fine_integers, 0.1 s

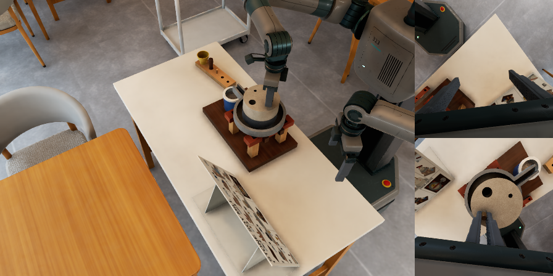R 579 -86 279, 0 0 -100, -70 -71 0, 13. L 529 221 256, 0 0 -100, 54 84 0, 128. Base. Camera 1174 585 1258, -27 -53 -81, -87 49 -4
57938,-8560,27891,29056,-11944,79,1253,52873,22069,25599,8828,30131,23,12800,0,0,0

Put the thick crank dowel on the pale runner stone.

57934,-8612,27581,29040,-11935,76,0,52877,22048,25600,8828,30134,45,12800,-7,7,1
